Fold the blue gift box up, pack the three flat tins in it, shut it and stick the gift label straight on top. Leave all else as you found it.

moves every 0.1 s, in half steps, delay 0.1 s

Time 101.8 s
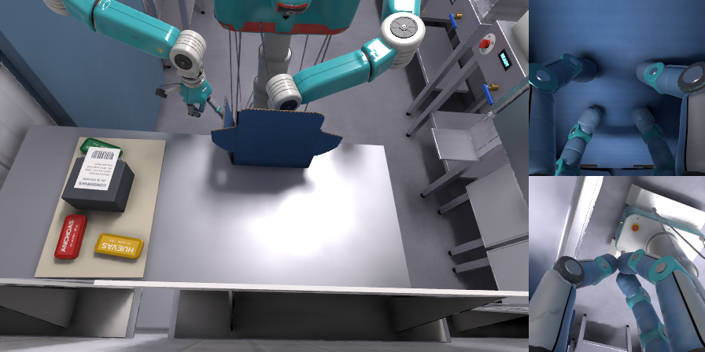C563 R464672395503600498546500589004t500492623i509500623m500509623r405500610e397597419 L522677371500600500571499429043t500529623i529500623m500473623r472500623e586605399

R477538530492536485500r496500496 Li500500501
R487530546492528491500r499500499
R492514562494518495500
R495502561497512495500r500500499
R494494550501508490500r500500499 Lr496500501
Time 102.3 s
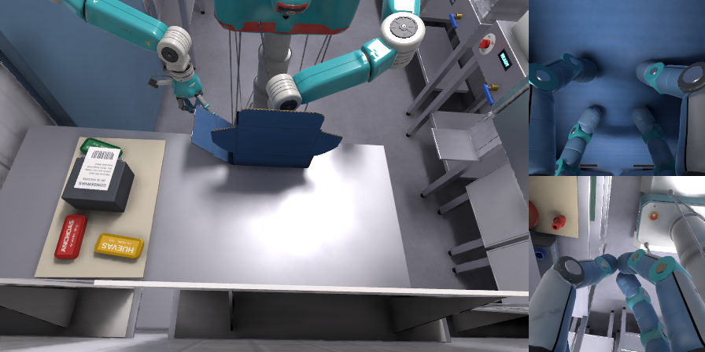C563 R461678406511599491564500577004t500492623i509500623m500509623r402500607e389599430 L522677371500600500571499429043t500529623i529500623m500473623r472500623e586605399

R483474520506504474500r499500499 Lm500497501
R472452487509504458500
R467444464509504452500
R469448456509502455500
R472452453509502458500 Li500500501
